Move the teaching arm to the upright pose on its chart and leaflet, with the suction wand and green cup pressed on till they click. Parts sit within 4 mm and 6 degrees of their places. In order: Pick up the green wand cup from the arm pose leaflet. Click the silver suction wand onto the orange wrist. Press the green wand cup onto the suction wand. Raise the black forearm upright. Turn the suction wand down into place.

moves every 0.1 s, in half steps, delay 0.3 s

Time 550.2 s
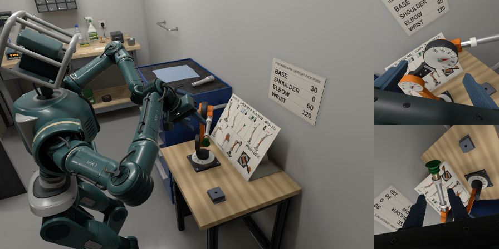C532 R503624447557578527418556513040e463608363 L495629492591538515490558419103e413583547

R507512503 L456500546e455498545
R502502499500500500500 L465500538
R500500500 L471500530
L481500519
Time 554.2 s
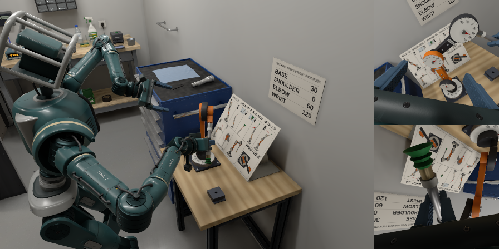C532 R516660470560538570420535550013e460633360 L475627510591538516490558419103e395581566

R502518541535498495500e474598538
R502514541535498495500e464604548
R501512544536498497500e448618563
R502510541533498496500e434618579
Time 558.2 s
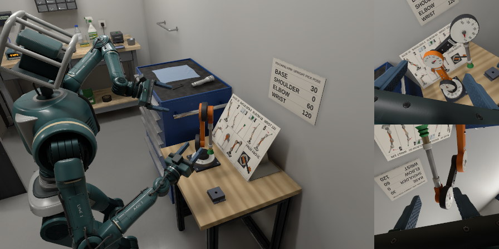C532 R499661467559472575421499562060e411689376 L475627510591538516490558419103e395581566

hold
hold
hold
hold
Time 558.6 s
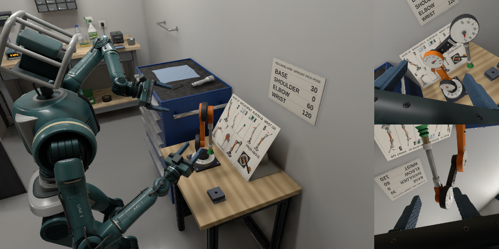C532 R499661467559472575421499562060e411689376 L475627510591538516490558419103e395581566

hold
hold
hold
hold
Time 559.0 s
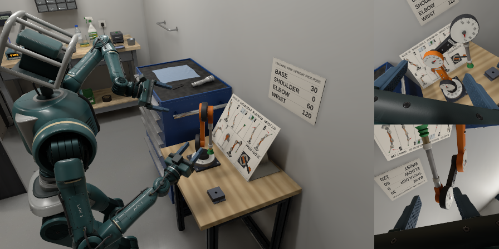C532 R499661467559472575421499562060e411689376 L475627510591538516490558419103e395581566

done
